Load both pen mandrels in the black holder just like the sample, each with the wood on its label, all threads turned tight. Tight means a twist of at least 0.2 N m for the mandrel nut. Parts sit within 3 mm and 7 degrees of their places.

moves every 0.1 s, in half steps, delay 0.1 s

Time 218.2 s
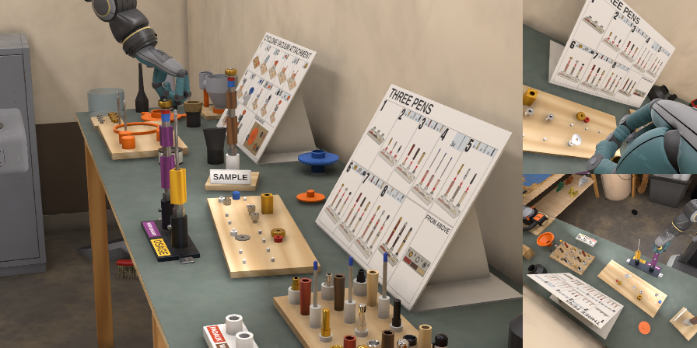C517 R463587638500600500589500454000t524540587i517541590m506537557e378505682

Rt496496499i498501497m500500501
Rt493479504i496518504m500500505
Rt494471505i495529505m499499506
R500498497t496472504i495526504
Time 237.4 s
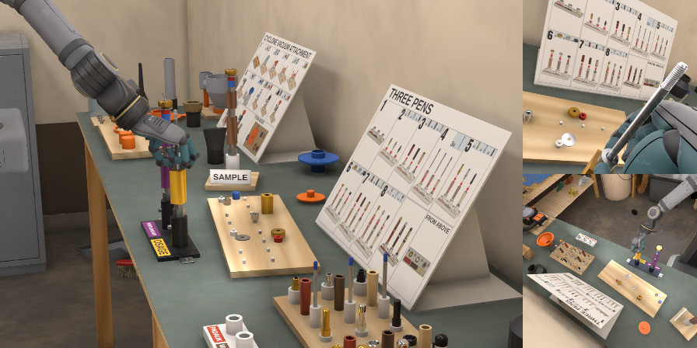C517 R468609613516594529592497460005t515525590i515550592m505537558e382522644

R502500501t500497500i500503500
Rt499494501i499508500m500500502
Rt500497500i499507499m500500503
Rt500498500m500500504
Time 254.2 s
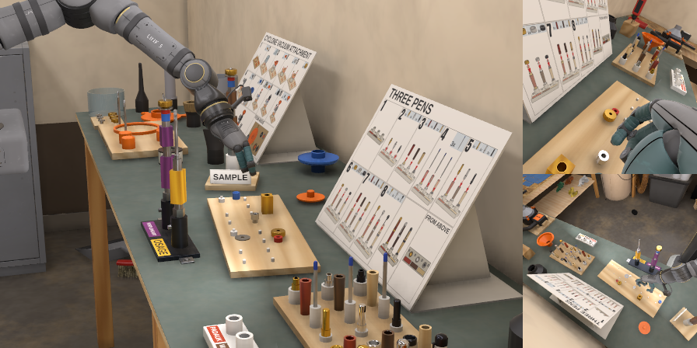C517 R500624651534594507520500402020t514517590i514562591m506537562e412545704

R512536518
hold
R502504501500502500500
hold
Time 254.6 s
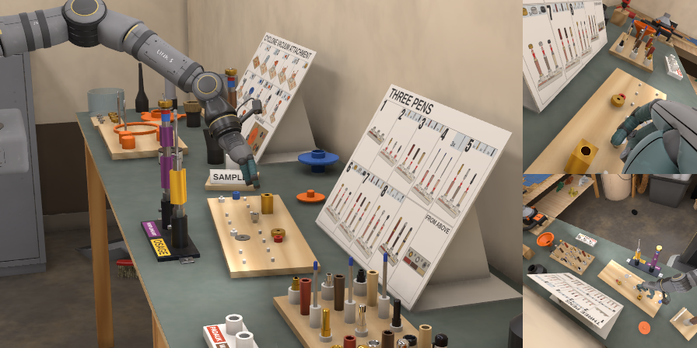C517 R502630654535593504512500401020t514517590i514562591m506537562e414555707

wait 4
R500498497
hold
hold
hold
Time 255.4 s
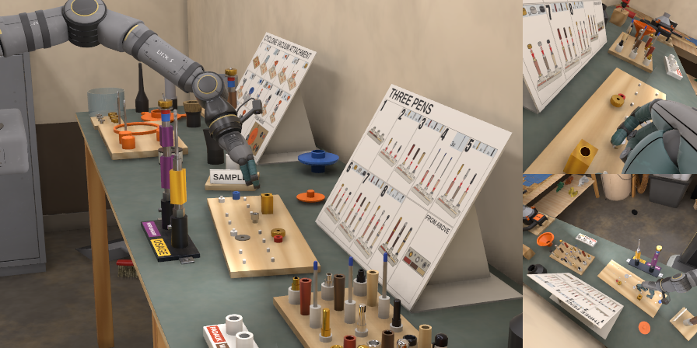C517 R502630654535594504512500401020t514517590i514562591m506537562e414555706

R515506493
R528516488500502500500
R534532487
R528542488
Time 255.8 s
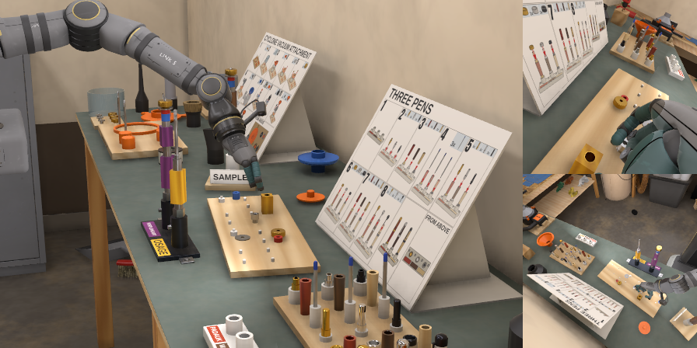C517 R504631653535594504511500401020t514517590i514562591m506537562e415557705

R516540494
R507532497
R501518498
hold
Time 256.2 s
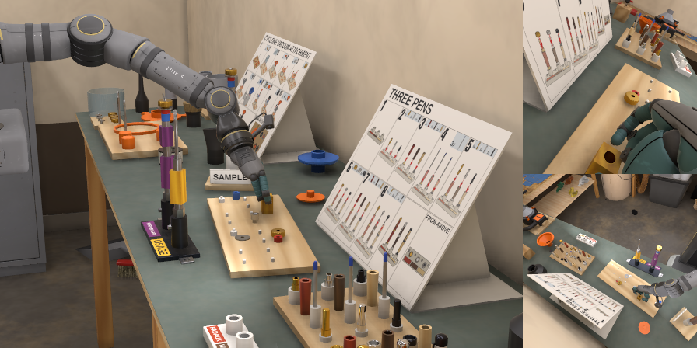C517 R507638652535594504511500401020t514517590i514562591m506537562e417564700

hold
Rt500503500i500498500
Rt500505500i500496500
Ri500496500
Ri500496501
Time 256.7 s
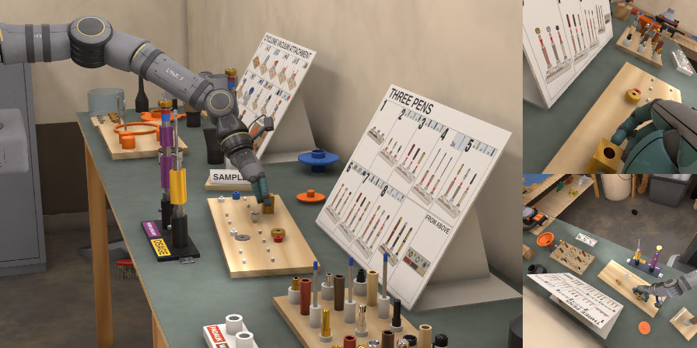C517 R507638652535594504511500401017t514519590i514560591m506537562e417565700

Rt500502500i500496501
Ri500495500
Rt501502500i501495500
Rt501503500i501495500
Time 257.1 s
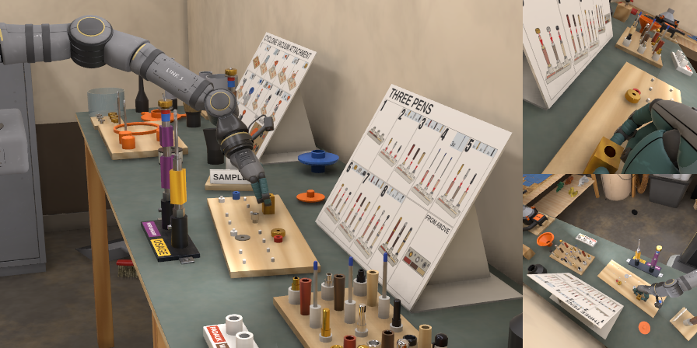C517 R507638652535594504511500401011t514522591i514555592m506537562e417565700

Rt500499500i500499500
Rt500502499i500498498m500500499
Rm500500497
Rt500504499i501496499
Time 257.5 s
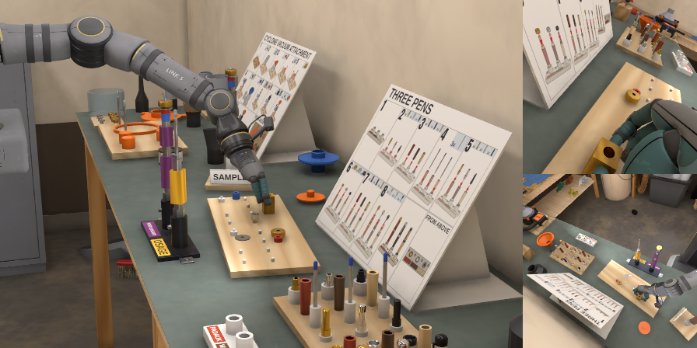C517 R507638652535594504511500401010t514522591i515553592m506537562e417565700

Rm500500497
Rm500500497
hold
Ri500497498m500500498
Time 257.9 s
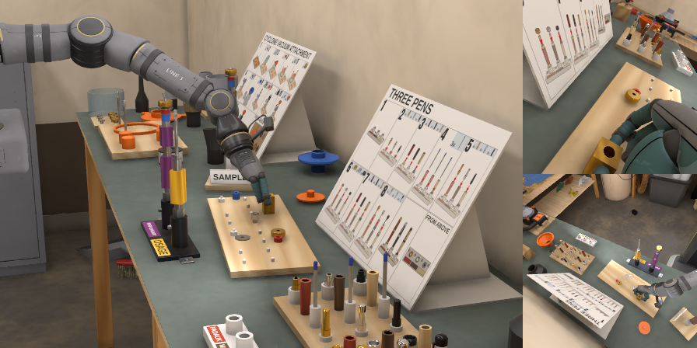C517 R507638652535594504511500401009t514523591i515553592m506537557e417565700

hold
R498486499
R497462498
R491432489500498500500
